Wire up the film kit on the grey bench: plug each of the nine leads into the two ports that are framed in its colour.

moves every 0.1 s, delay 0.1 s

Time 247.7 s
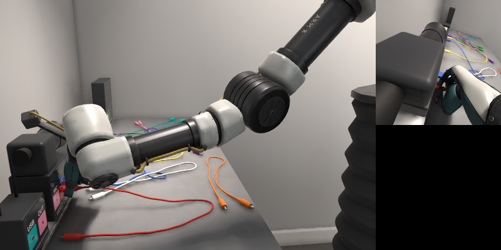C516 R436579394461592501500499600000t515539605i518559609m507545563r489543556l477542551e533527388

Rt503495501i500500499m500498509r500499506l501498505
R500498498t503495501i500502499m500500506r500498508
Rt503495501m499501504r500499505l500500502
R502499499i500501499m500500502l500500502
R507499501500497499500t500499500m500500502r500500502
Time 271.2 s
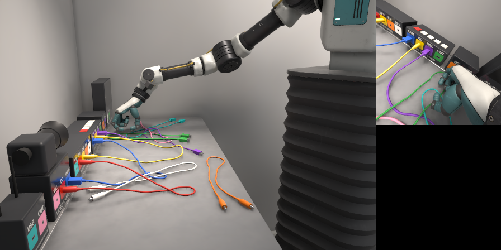C516 R440586525507597477404500471012t518528607i518566608m506544574r490540566l479539560e536514538

R501509497
R502504499t500505500i500495500
R502501499
R502499499i501494500
Ri501494500
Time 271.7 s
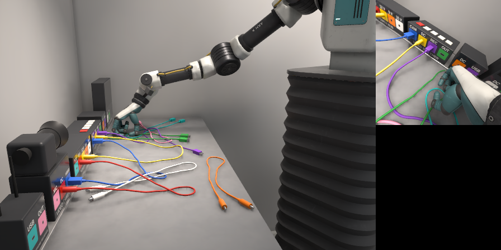C516 R440589524506597477404499471006t518532607i518562608m506544574r490540566l479539560e535515535

Ri501494500
Rt499502500i500494500
Rt499503500i500494500
Rt500504500i501494499
Rt500504500i501494499
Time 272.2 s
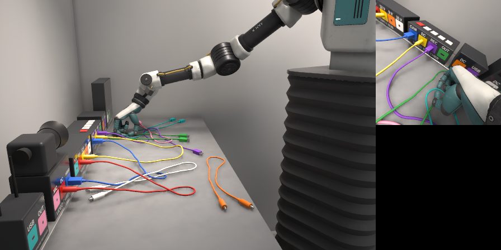C516 R440589524506597477404499471000t518535607i519553609m506544574r490540566l479539560e535515535

Rt500504500i501495498
Rt500503500i501496499
Rt500503500
Rt500500499i500499499
Rt501513492i502488490m500500499r500500499l500500499
Rt503525482i505478479m500500497r500500497l500500497
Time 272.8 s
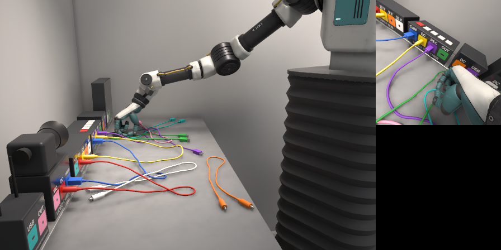C516 R440589524506597477404499471000t518537607i520550608m506544574r490540566l479539559e535515535

Rt505532473i507472470
Rm500500497r500500497
R502496499m500500497r500500497l501501497
R502494499i508472470m500500497
R501489500t505529474i507472471m500500497r500500497
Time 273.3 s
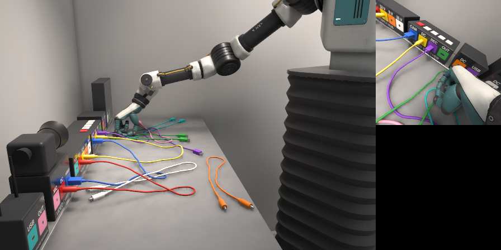C516 R440589524507597477404499471000t518540606i519552608m506544569r490540561l479540555e536515536

R501485500t505526478i507474475m500500497r500500497l500500498
R502480499t504523482i506476479m500500497l500500498
R502478499t503519486i505479483m500500497r500501497l500500498
R502481499t502516489i504482487m500500497r500501497l500501498
R502485499m500500497
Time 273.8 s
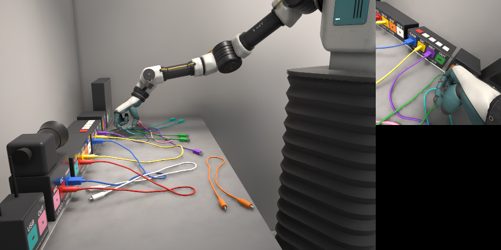C516 R440581524506597477404499471000t518539607i519551608m506544565r490540557l479540552e538512543

R502491499m500501498r499501499
Rr499502500l500501499
hold
R501498499
Rr500501499
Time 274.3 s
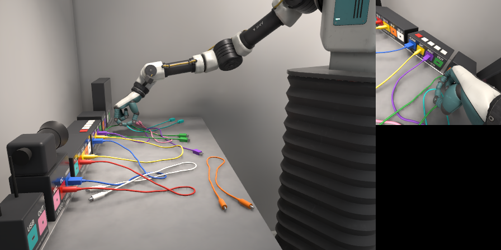C516 R440578524506597477404499471000t518538607i519551609m506545562r490542556l478542550e538511544

hold
hold
R502491496501498500500
R503483493502496500500
R504472489503494501500
R506464486504491501500
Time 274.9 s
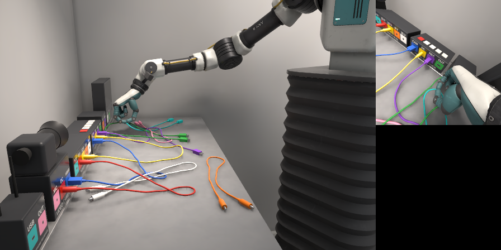C516 R441572522507598479406500466000t518538607i519551609m506545562r490543555l478542550e539509547

R507458483504490502500t503519487i505481485
R507456481504490502500t503522485i505479482
R507455481505489502500t504525481i506477478
R507455481505489502500t505527478i507475475
R506455481504490502500t505529475i507473472
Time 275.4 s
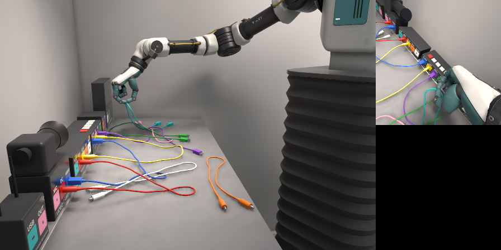C516 R444550513506599490415500448000t518539607i519551609m506545562r490543555l478542550e538496556

R506455483503490502500
R505456486503492502500t504526479i506475476m500501499r500501499l500501500
R504456488502494501500t504522483i506478480m500501498r500501498l500501499
R504456490501495501500t503519487i505481484
R503456492501495501500t502517488i504482486r500500499
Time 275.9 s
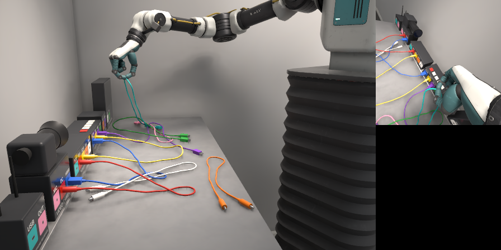C516 R446527506504600495422500437000t518539607i519551609m506546561r490544554l478543549e535483558

R503457494502496501500m500499501r500500501l500500501
R503459493501497501500
R503462494501497501500m500499502l501499501
R503466494501497501500
R503468495501497501500
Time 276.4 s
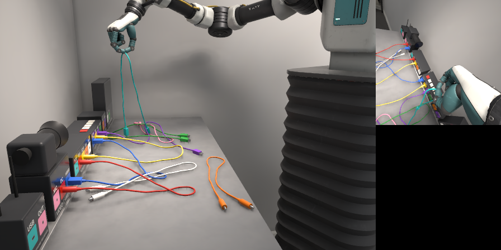C516 R447506503502600498427500432000t518538607i519551609m506545562r490544555l478542550e531481555

R503470495501497500500t503521486i505480483
R502472495501498500500t504523483i506478480
R502473495501498501500t504526479i506475476
R502473496501498501500t505528476i507474473
R502475496501498501500
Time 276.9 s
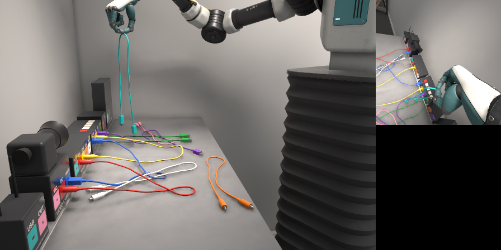C516 R447492501501600499430500429000t518539607i519551609m506545562r490544555l478542550e525485546

R502481497t504525480i506476477m500501499r499500499l500501499
R502487498500499500500t503521485i505479482m500501498r499501498
R502493499500499500500t502517488i504482486r500501499
Rm500499500
Rm500500501r500500501l500499501
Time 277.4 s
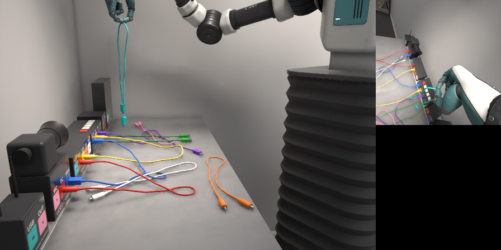C516 R447486500500600500431500427000t518538607i519551609m506545561r490544554l478543549e522486541

hold
Rm500500501r500499501
hold
hold
hold
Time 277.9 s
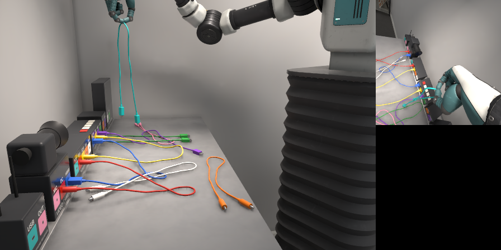C516 R447486500500600500431500427000t518538607i519551609m506545562r490543556l477542550e522486541

hold
hold
hold
hold
hold
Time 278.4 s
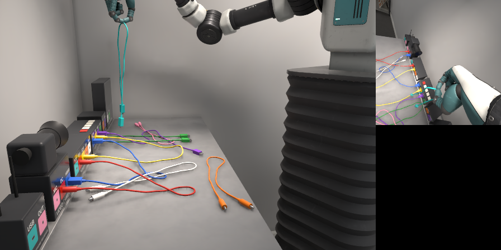C516 R447486500500600500431500427000t518538607i519551609m506545562r490543556l477542550e522486541

hold
hold
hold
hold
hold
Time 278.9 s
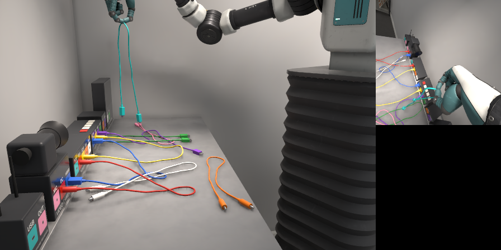C516 R447486500500600500431500427000t518538607i519551609m506545562r490543556l477542550e522486541

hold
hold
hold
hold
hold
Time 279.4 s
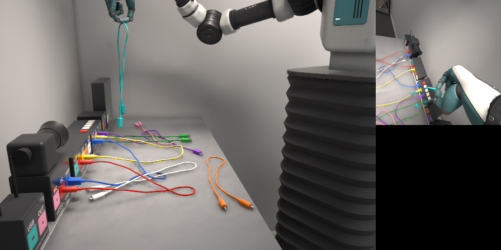C516 R447486500500600500431500427000t518538607i519551609m506545562r490543556l477542550e522486541

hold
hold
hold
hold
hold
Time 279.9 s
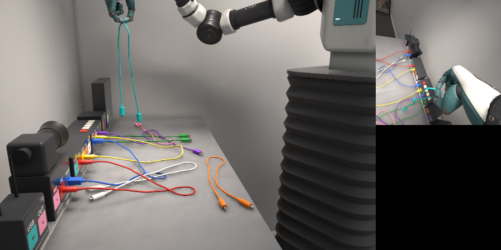C516 R447486500500600500431500427000t518538607i519551609m506545562r490543556l477542550e522486541

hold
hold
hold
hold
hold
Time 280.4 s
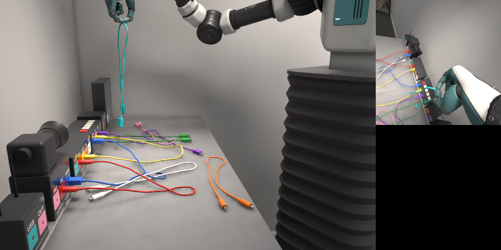C516 R447486500500600500431500427000t518538607i519551609m506545562r490543556l477542550e522486541

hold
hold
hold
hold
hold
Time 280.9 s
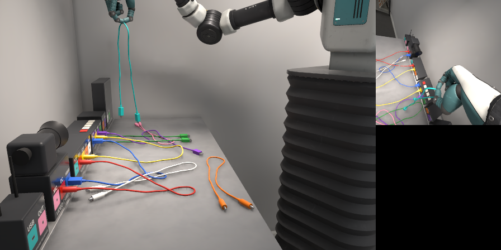C516 R447486500500600500431500427000t518538607i519551609m506545562r490543556l477542550e522486541

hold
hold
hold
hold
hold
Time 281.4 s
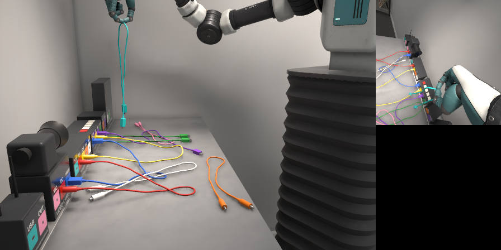C516 R447486500500600500431500427000t518538607i519551609m506545562r490543556l477542550e522486541

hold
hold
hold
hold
B501502500
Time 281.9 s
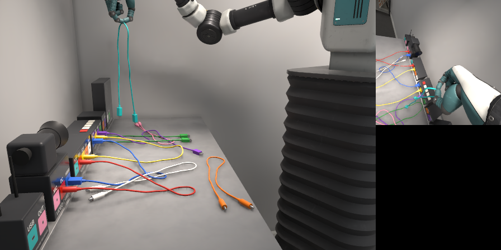C516 R447486500500600500431500427000t518538607i519551609m506545562r490543556l477542550e522486541

B503508500
B507516500
B512525500
B515533500
B518540501
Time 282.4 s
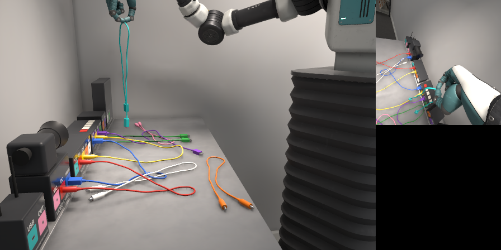C516 R451486487500600500431500427000t518538607i519551609m506545562r490543556l477542550e524486530

B521546501
B524551501
B526556500
B527560500
B528561501
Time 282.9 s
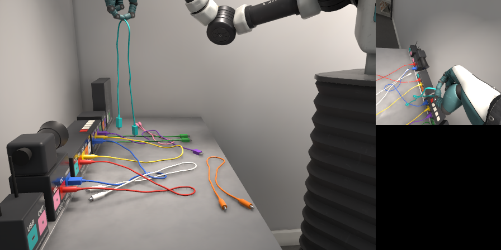C516 R456486458500600500431500427000t518538607i519551609m506545562r490543556l477542550e531486499

B528562501
B528562501
B528560501
B527557501
B524554500
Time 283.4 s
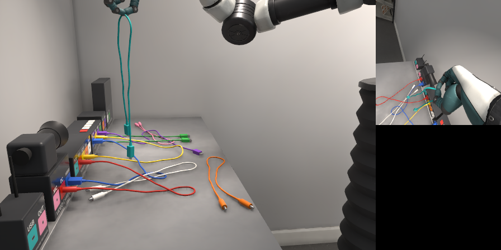C516 R464486421500600500432500427000t518538607i519551609m506545562r490543556l477542550e539486463

B522549500
B520543500
B517536501
B513529501
B509521500
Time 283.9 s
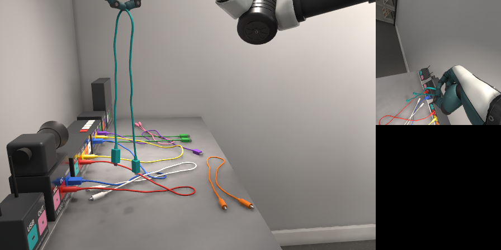C516 R470486396500600500432500427000t518538607i519551609m506545562r490543556l477542550e544486439

B506513500
hold
hold
B500500500
hold
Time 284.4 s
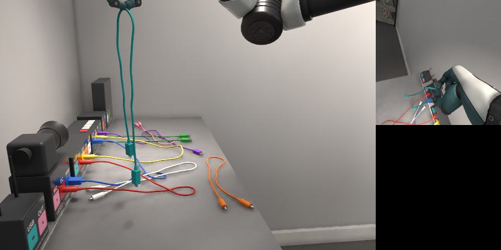C516 R470487394500600500432500427000t518538607i519551609m506545562r490543556l477542550e545486435

hold
hold
R500498494500503500500
R496500489499506499500
R491501478497509498500
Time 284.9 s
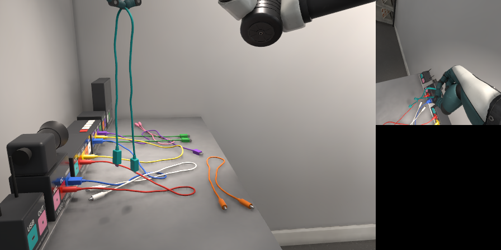C516 R470487391501600499429500430000t518538607i519551609m506545562r490543556l477542550e543488431

R488502469497512497500
R487503464497515497500t503519487i505481484
R488505464496515498500
R490509469497513498500t503522484i505479481
R492515476497511499500t503518487i505482485
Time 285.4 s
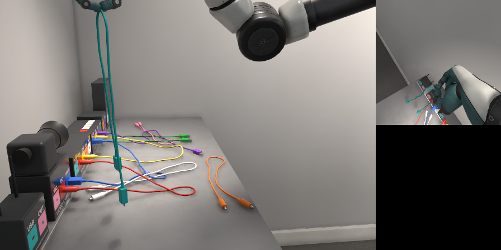C516 R463490373505599492414500449000t518538607i519551609m506545562r490543556l477542550e538495406

R496521485498507500500t502517488i504483486
R501526492499504500500
R505528496500502500500
R508529498501501501500
R514528500501501501500
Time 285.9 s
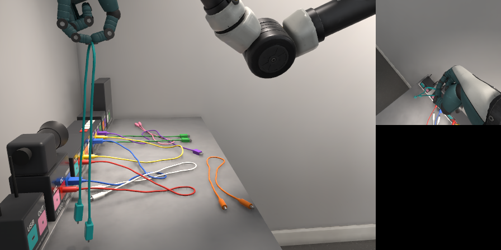C516 R462505368505599490410500457000t518538607i519551609m506545562r490543556l477542550e542504406

R522527500
R530526501501501500500
R535527501
R537526501501500500500t503521486i505480483
R538526501501500500500t504523483i506478480
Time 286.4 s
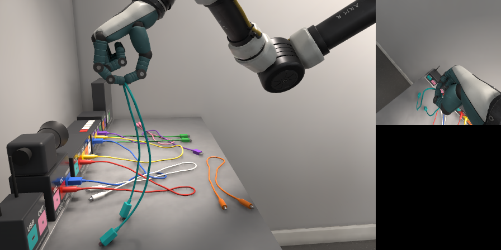C516 R478520369504600492409500458000t518538607i519551609m506545562r490543556l477542550e554513424

R538526500501500500500t504526479i506475476
R538526500501501500500t505529476i507474473
R537526500501501500500t506531473i508472470
R537526500t506531471i508471468
R536527500501500500500
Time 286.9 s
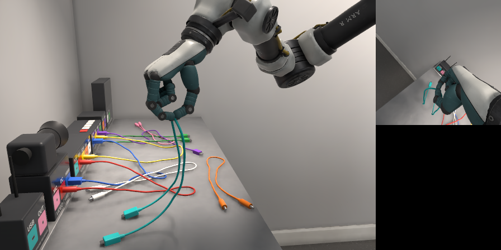C516 R499537370503600494409500459000t518540607i519552609m506545562r490543556l477542550e567512443

R534528500501501501500t506528474i508472471
R530530500501501501500
R526532499502500500500t505525479i507474476m500501499r499501499
R524533499502500500500t504521483i506476480m500501498r499501498l500501499
R524534499502501500500t503518487i505480484
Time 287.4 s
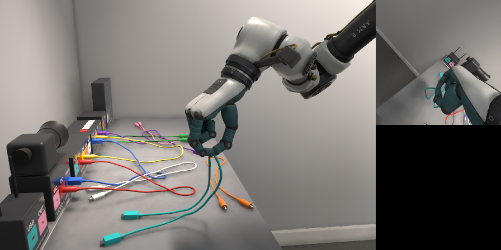C516 R513552371502600496408500460000t517540607i519552609m506546561r489544555l477542550e585525443

R523533500t502516488i504481486m500499500r500500499
R523534500502501501500r500500501l501500501
R522533500m500499502l501499501
R523533499501501500500
R523533499501501500500
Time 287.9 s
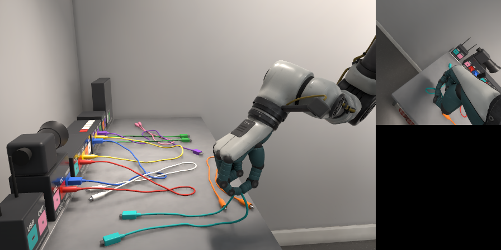C516 R525571371501600498408500462000t518539607i519551609m506545562r489544555l478542550e607537433

R522532499502501501500
R519528500
R515523499
R511519499
R509514499
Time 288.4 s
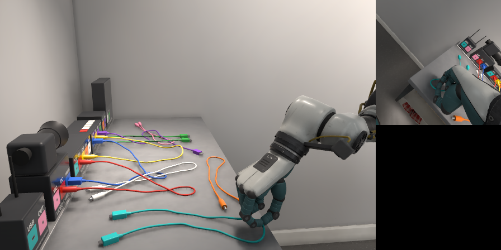C516 R535585371500600500407500462000t518539607i519551609m506545562r489544555l478542550e624540425

R506509500
R504505499
R501502499
hold
R500499499
